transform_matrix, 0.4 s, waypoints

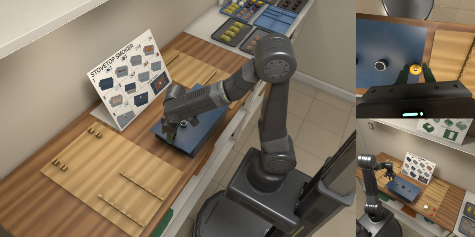R 448 119 104, 0 0 -100, -18 98 0, 36. Base. Camera 95 743 1036, 31 -58 -75, -84 -54 7
matrix: -0.984 -0.176 -0.002 0.448 -0.176 0.984 0.000 0.119 0.002 0.000 -1.000 0.104; gripper: 0.036
base: 0.000 0.000 0.000

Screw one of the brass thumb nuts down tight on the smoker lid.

matrix: -0.976 -0.218 -0.003 0.448 -0.218 0.976 -0.002 0.120 0.003 -0.002 -1.000 0.104; gripper: 0.000
